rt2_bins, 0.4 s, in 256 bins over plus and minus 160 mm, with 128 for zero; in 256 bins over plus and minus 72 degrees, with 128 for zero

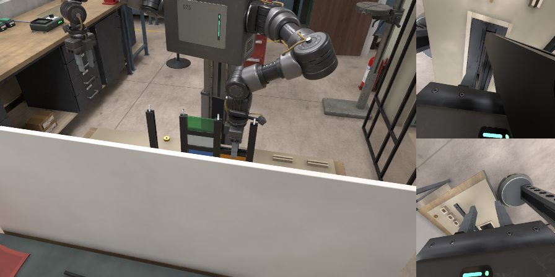R 409 -380 1185, 1 0 -100, -100 1 -1, 41. L 405 279 987, 7 2 -100, 97 25 7, 38. Base. Camera 1230 564 1722, -71 -34 -62, -44 90 1

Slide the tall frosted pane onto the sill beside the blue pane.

0 128 128 128 128 128 128 160 128 128 139 128 128 128 167 128 128 128
